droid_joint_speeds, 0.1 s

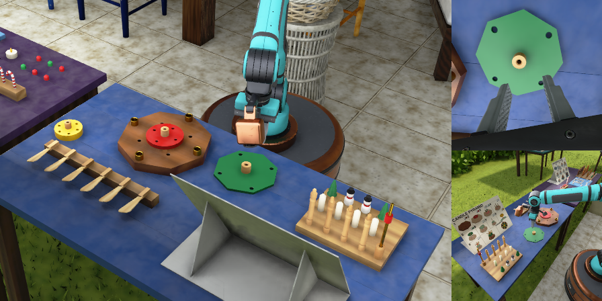R joints -25 7 96 -1 77 8, 661 276 139, 0 -1 -100, -30 95 -1, 41. Camera 1942 958 1230, -67 -40 -62, -54 84 5

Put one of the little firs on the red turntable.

[-0.38, 0.18, -0.24, 0.00, 0.06, -0.34, 0.63]
